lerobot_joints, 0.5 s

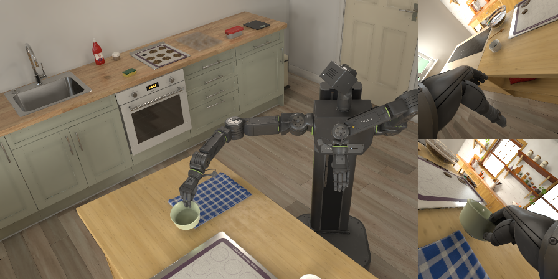R joints 49 89 -48 71 88 -32 1, 521 -680 1003, 34 -12 -93, 88 -31 36, 0, tips 10 37 103, 21 48 104, 7 51 106, -8 36 47, -18 35 43. L joints 140 7 -113 106 97 -67 95, 450 -66 1096, 0 0 -100, -100 0 0, 81, tips 13 10 103, 18 -89 104, 3 -90 105, -11 -90 102, -24 -88 86. Torso joints 672. Camera 1780 -265 2217, -81 -19 -56, -16 98 -10
{"right_j1.pos": 49.2, "right_j2.pos": 89.2, "right_j3.pos": -48.0, "right_j4.pos": 70.5, "right_j5.pos": 88.2, "right_j6.pos": -32.4, "right_j7.pos": 1.3, "right_grip.pos": 0, "right_thumb_x.pos": 10.1, "right_thumb_y.pos": 36.8, "right_thumb_z.pos": 103.0, "right_index_x.pos": 20.8, "right_index_y.pos": 48.2, "right_index_z.pos": 104.5, "right_middle_x.pos": 6.9, "right_middle_y.pos": 51.3, "right_middle_z.pos": 106.3, "right_ring_x.pos": -8.1, "right_ring_y.pos": 35.7, "right_ring_z.pos": 47.3, "right_little_x.pos": -18.3, "right_little_y.pos": 35.1, "right_little_z.pos": 42.6, "left_j1.pos": 139.7, "left_j2.pos": 6.8, "left_j3.pos": -112.6, "left_j4.pos": 105.7, "left_j5.pos": 97.2, "left_j6.pos": -66.7, "left_j7.pos": 94.9, "left_grip.pos": 100, "left_thumb_x.pos": 12.6, "left_thumb_y.pos": 10.3, "left_thumb_z.pos": 103.3, "left_index_x.pos": 17.7, "left_index_y.pos": -89.0, "left_index_z.pos": 104.3, "left_middle_x.pos": 3.3, "left_middle_y.pos": -89.5, "left_middle_z.pos": 105.2, "left_ring_x.pos": -10.5, "left_ring_y.pos": -90.1, "left_ring_z.pos": 102.1, "left_little_x.pos": -23.6, "left_little_y.pos": -87.9, "left_little_z.pos": 85.7, "t1.pos": 672.0}

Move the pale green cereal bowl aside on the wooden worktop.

{"right_j1.pos": 49.2, "right_j2.pos": 78.6, "right_j3.pos": -44.6, "right_j4.pos": 49.8, "right_j5.pos": 95.3, "right_j6.pos": -31.2, "right_j7.pos": -16.8, "right_grip.pos": 0, "right_thumb_x.pos": 18.3, "right_thumb_y.pos": 64.8, "right_thumb_z.pos": 87.0, "right_index_x.pos": 17.8, "right_index_y.pos": 35.7, "right_index_z.pos": 99.1, "right_middle_x.pos": 3.6, "right_middle_y.pos": 30.5, "right_middle_z.pos": 93.5, "right_ring_x.pos": -8.2, "right_ring_y.pos": 35.1, "right_ring_z.pos": 47.7, "right_little_x.pos": -17.8, "right_little_y.pos": 34.4, "right_little_z.pos": 43.4, "left_j1.pos": 139.8, "left_j2.pos": 6.9, "left_j3.pos": -112.6, "left_j4.pos": 105.8, "left_j5.pos": 97.2, "left_j6.pos": -66.7, "left_j7.pos": 95.0, "left_grip.pos": 100, "left_thumb_x.pos": 12.6, "left_thumb_y.pos": 10.3, "left_thumb_z.pos": 103.3, "left_index_x.pos": 17.7, "left_index_y.pos": -89.0, "left_index_z.pos": 104.3, "left_middle_x.pos": 3.3, "left_middle_y.pos": -89.5, "left_middle_z.pos": 105.2, "left_ring_x.pos": -10.5, "left_ring_y.pos": -90.1, "left_ring_z.pos": 102.1, "left_little_x.pos": -23.6, "left_little_y.pos": -87.9, "left_little_z.pos": 85.7, "t1.pos": 672.1}
